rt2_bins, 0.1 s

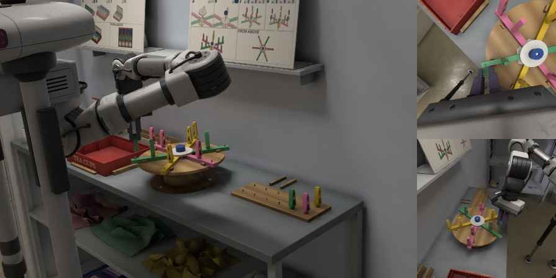R 542 153 168, 13 20 -97, 85 -53 1, 11. Base. Camera -351 -1126 642, 65 70 -31, 71 -70 -7

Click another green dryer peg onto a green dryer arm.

0 128 130 127 128 128 130 255 128 128 128
